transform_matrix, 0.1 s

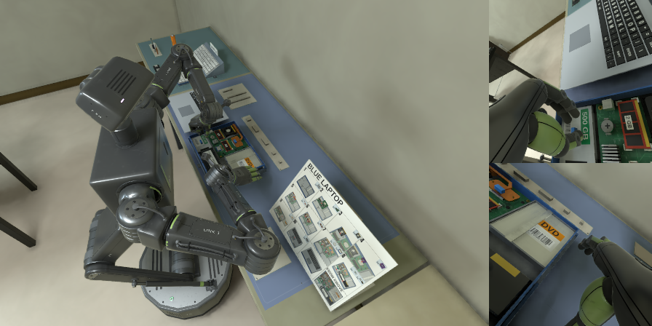R 333 28 857, -4 16 -99, 90 43 3, 96, tips 15 -34 109, 21 126 110, 4 127 111, -13 128 107, -30 123 86. L 225 325 876, -1 -1 -100, 61 -79 0, 17, tips 15 -31 124, 23 -63 125, 6 -62 126, -10 -40 66, -21 -39 59. Base. Camera 253 -591 1737, 11 63 -77, 98 -20 -2
right matrix: -0.428 0.903 -0.042 0.333 0.888 0.429 0.165 0.028 0.167 0.034 -0.985 0.857; gripper: 0.096; thumb: 0.015 -0.034 0.109; index: 0.021 0.126 0.110; middle: 0.004 0.127 0.111; ring: -0.013 0.128 0.107; little: -0.030 0.123 0.086
left matrix: 0.795 0.607 -0.008 0.225 0.607 -0.795 -0.007 0.325 -0.010 0.000 -1.000 0.876; gripper: 0.017; thumb: 0.015 -0.031 0.124; index: 0.023 -0.063 0.125; middle: 0.006 -0.062 0.126; ring: -0.010 -0.040 0.066; little: -0.021 -0.039 0.059
base: 0.000 0.000 0.000

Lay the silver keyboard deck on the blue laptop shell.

right matrix: -0.430 0.902 -0.042 0.332 0.887 0.431 0.164 0.028 0.166 0.033 -0.985 0.875; thumb: 0.015 -0.034 0.108; index: 0.022 0.126 0.110; ring: -0.013 0.129 0.107
left matrix: 0.795 0.607 -0.008 0.225 0.607 -0.795 -0.005 0.325 -0.009 -0.001 -1.000 0.876; thumb: 0.015 -0.031 0.125; index: 0.023 -0.063 0.126; middle: 0.006 -0.063 0.125; little: -0.021 -0.039 0.060
base: 0.000 0.000 0.001
